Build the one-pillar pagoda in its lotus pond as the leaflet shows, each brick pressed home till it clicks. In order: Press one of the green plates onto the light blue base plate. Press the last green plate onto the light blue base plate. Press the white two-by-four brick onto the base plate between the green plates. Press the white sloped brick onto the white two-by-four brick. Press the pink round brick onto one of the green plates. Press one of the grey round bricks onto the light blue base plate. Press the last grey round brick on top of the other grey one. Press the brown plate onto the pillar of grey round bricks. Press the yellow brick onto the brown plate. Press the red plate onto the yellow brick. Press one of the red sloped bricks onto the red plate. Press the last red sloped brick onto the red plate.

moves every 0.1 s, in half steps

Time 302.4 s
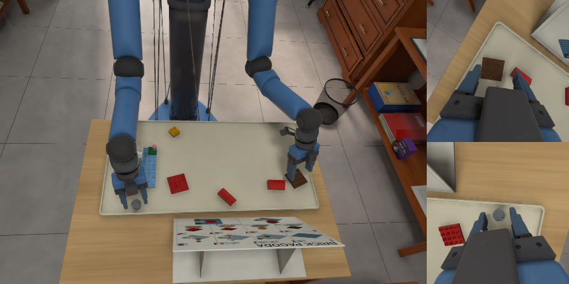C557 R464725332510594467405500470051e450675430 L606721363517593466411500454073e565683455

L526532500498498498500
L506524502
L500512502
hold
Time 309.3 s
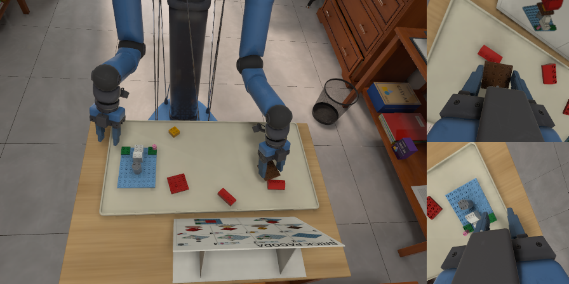C557 R437709379492594466402499522042e446688472 L577719362513593466408498460063e557684459

R420484554502504506500 L394494501502510504500
R425486547501502508500 L394492499502510504500
R435488543500502506500 L394492499500512504500
R446490536500502504500 L394492499500512504500
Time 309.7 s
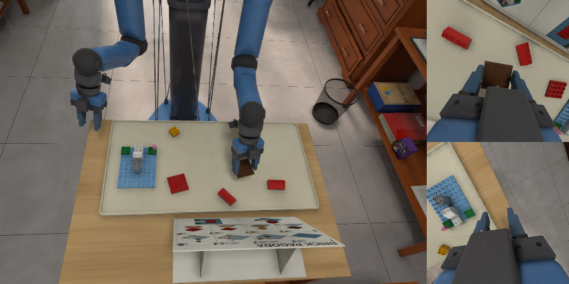C557 R419705392488594467403495523042e447688478 L550717362508594467405497469063e552684458

R456492529500502504500 L396492499500510502500
R467494522 L396492499500510502500
R477494516 L394492499500510502500
R487496509500500502500 L394492499498510500500
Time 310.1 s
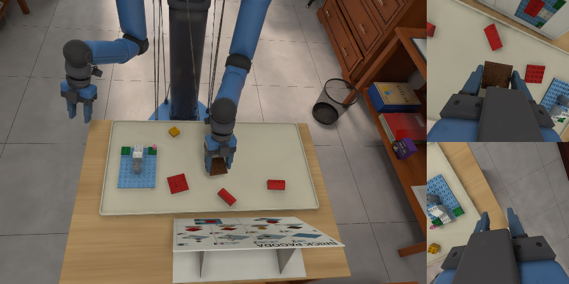C557 R411704397486593467403494524042e448688480 L527715362504594466403496476063e545683456

L394492501498510500500
R498500500 L396490499498510500500
L396492499498510498500
L396492499498510498500
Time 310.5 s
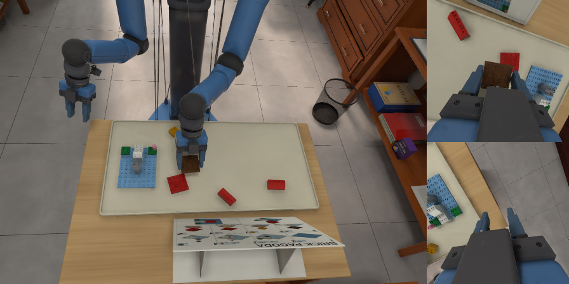C557 R410704397485593467403493524042e448688480 L506714362503593465402496483063e537680451

L396490499498510498500
L396490499498508498500
L398492501498508498500
L408494500498506498500
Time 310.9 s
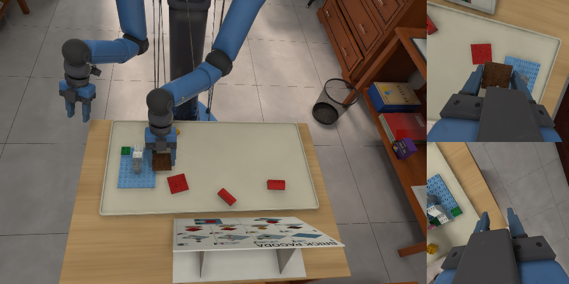C557 R410704397485593467403493524042e448688480 L480712362503593463400499490063e525675446

L420496500498506498500
L432502501
L446508500498504500500
L462516499
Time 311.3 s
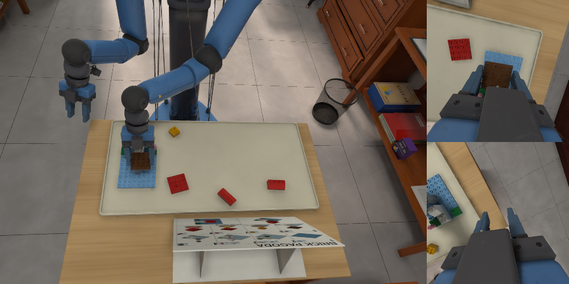C557 R410704397485593467403493524042e448688480 L464713362503592462400500493063e516669443

L474520500
L486526501
L494528500
L500518500
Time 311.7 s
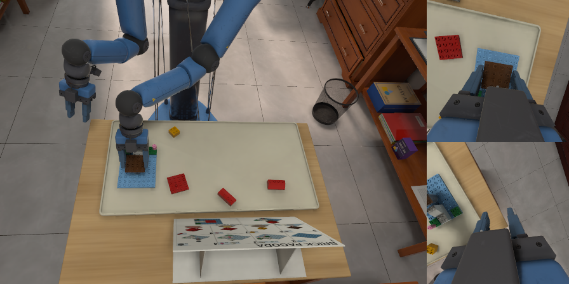C557 R410704397485593467403493524042e448688480 L460718362502592461400500494063e514667443

hold
hold
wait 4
L500502502
L500504502
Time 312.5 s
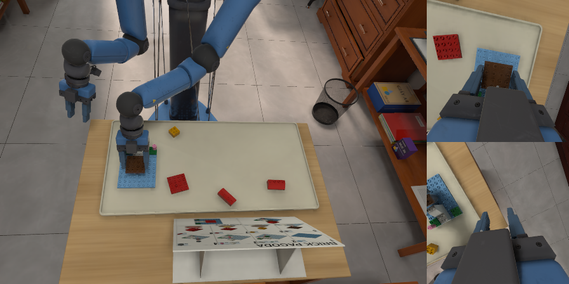C557 R410704397485593467403493524042e448688480 L460719362502592461400500494063e514668443

L500506500
L500508500
L502508500
L502512502
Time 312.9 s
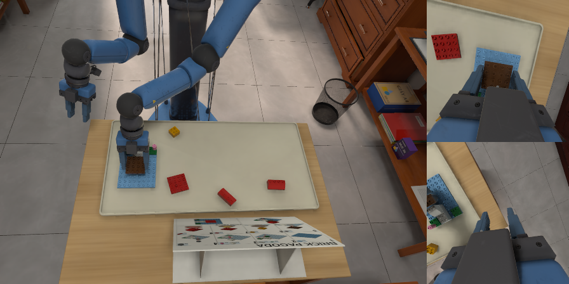C557 R410704397485593467403493524042e448688480 L460720362502592461400500494063e514668443

L504518502502500498500
L504522502504500498500
hold
hold
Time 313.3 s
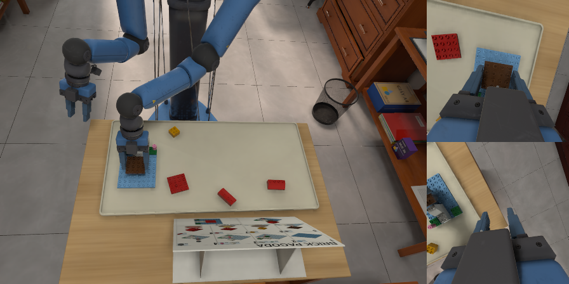C557 R410703398485593467403493524042e448688480 L460720362502592461400500494063e514667442

L504518502
L504514502
L504512502
L504508502
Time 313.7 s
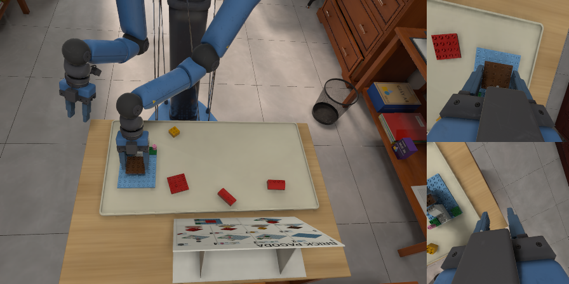C557 R410704397485593467403493524042e448688480 L460720362502592462400500494063e514667442

L502506502500500500500
L502502502
L502500502
L500496500
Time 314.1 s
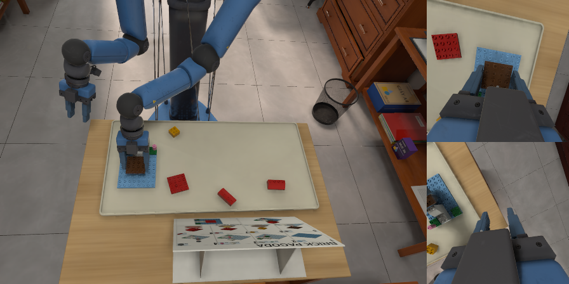C557 R410704397485593467403493524042e448688480 L460720362502592461400500494063e514668443

L500494500
L500492500498500500500
hold
hold
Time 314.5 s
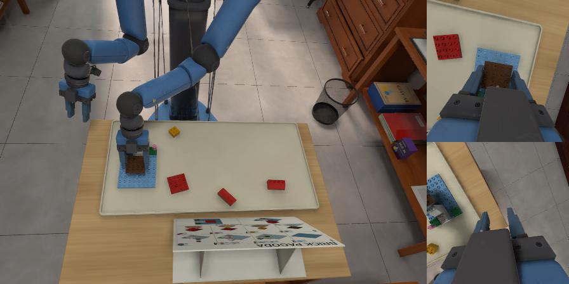C557 R410704397485593467403493524042e448688480 L460719362502592461400500494063e514668443

hold
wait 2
L500502500
L500504500502500500500
L500506500
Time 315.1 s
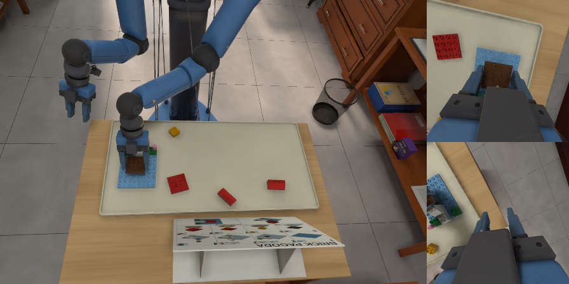C557 R410704397485593467403493524042e448688480 L460720362502592462400500494063e514668443

L500506500
L502508502
L502512502
L502518502502500500500
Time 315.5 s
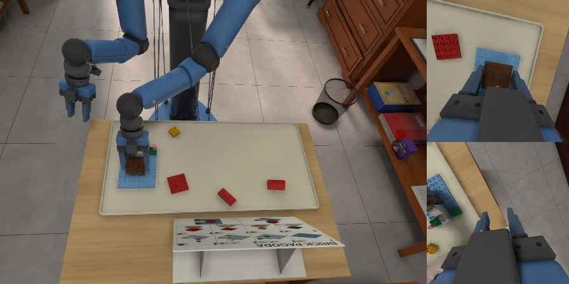C557 R410704397485593467403493524042e448688480 L460720362502592461400500494063e514667442

L504522502504500500500
hold
L504524502
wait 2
L504520502
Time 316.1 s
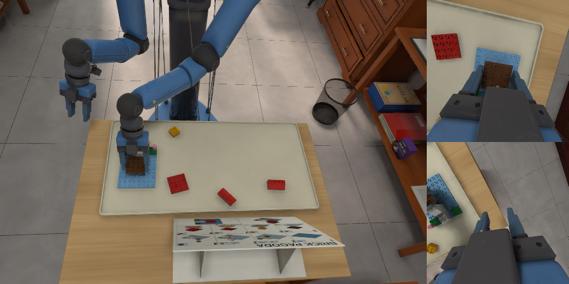C557 R410704398485593467403493524042e448688480 L460720362502592462400500494063e514667442

L504516504
L504512502
L504510502502500498500
L502506502500500498500
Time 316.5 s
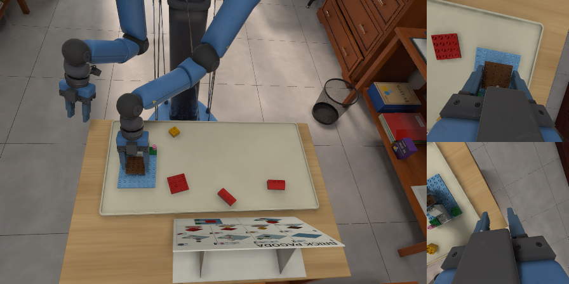C557 R410704397485593467403493524042e448688480 L460720362502592462400500494063e514667442

L502502502
L500500502500500500500
L500496500
L500492500
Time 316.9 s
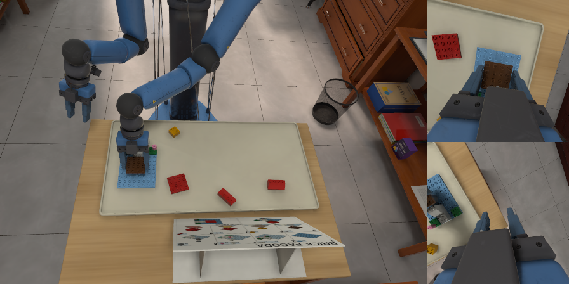C557 R410704397485593467403493524042e448688480 L460720362502592462400500494063e514668443

hold
L500496500
hold
hold
hold
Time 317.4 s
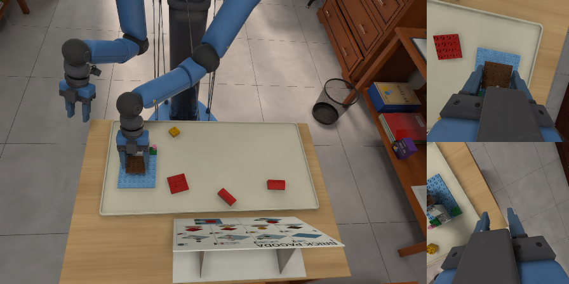C557 R410704397485593467403493524042e448688480 L460719362502592462400500494063e514668443

hold
L500502500
L500504500500500502500
L500504500
L500506500
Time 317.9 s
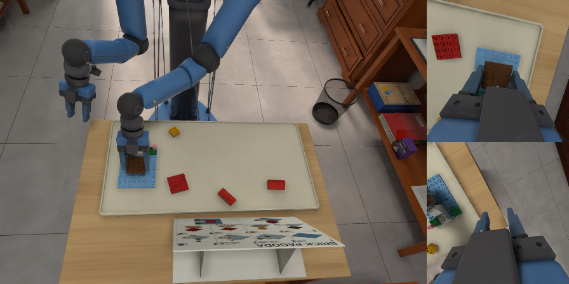C557 R410704397485593467403493524042e448688480 L460720362501592462400499494063e514668443

L500510502
L500510502
L502516502502500500500
L504520502504500498500
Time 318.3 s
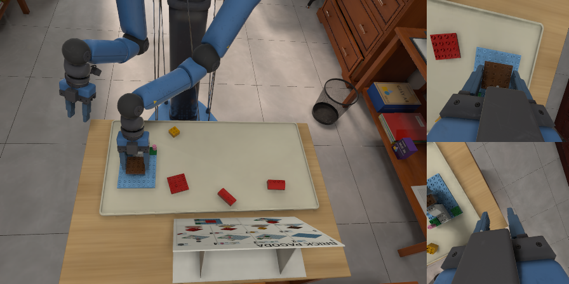C557 R410704397485593467403493524042e448688480 L460721362501592462400499494063e514668443

hold
hold
L502508502500500500500
L500502500500500500511
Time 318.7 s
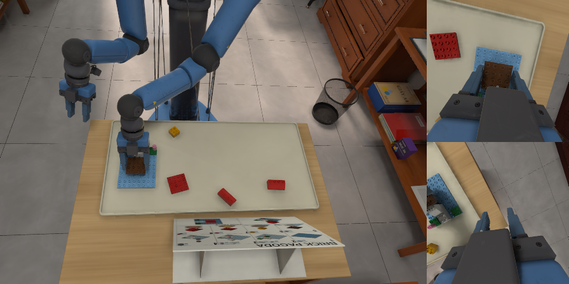C557 R410704397485593467403493524042e448688480 L460721362502592462400499494063e514668443

L500500500500500500500
hold
hold
hold
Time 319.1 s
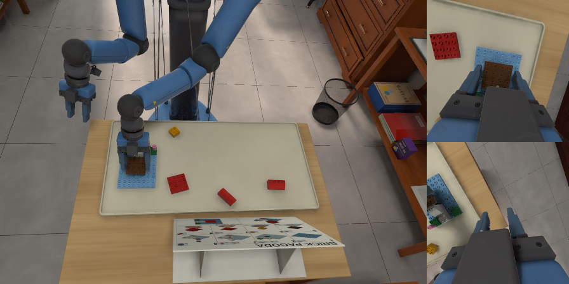C557 R410704397485593467403493524042e448688480 L460722362502592462400499494074e514668443

hold
L500496502
L507478510500502500500
L516462523500506500500
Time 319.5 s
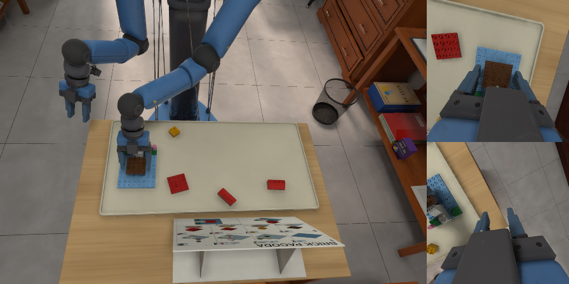C557 R410704397485593467403493524042e448688480 L461719363501592462400499495074e515669443

L532468550504520502500
L545484575506538502478
L554496584506548500500
L554504586506554500500
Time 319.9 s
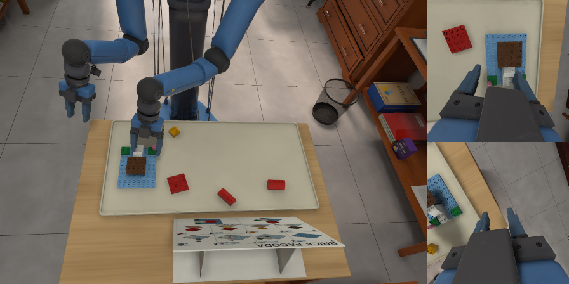C557 R410704397485593467403493524042e448688480 L470715377491594466402498520074e527679455

L554508588504556500500
L554508588502558498500
L554512586500554498500
L552518583498548498500
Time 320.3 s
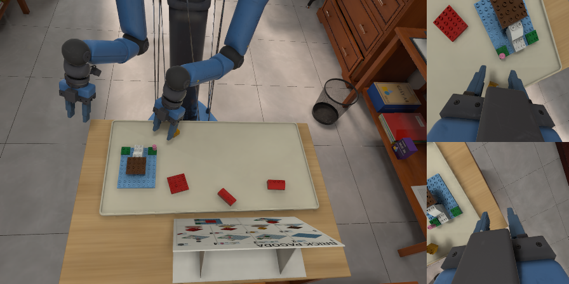C557 R410704397485593467403493524042e448688480 L482716397479594473419498559052e543686471

L543528565498536498500
L529536542500522498500
L513532519500510498500
L502524506
